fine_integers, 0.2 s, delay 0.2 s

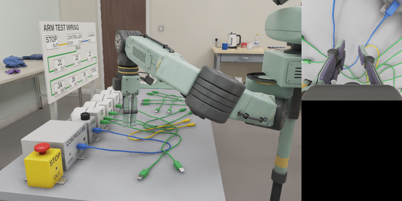R 658 31 104, 4 2 -100, 52 -86 1, 30. Base. Camera 461 804 398, 15 -95 -28, -99 -15 0
65793,3138,10403,-30205,-8387,-663,3028,0,0,0

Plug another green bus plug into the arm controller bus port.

63069,8013,10054,-28734,-12371,-294,3027,-6,-1,-1
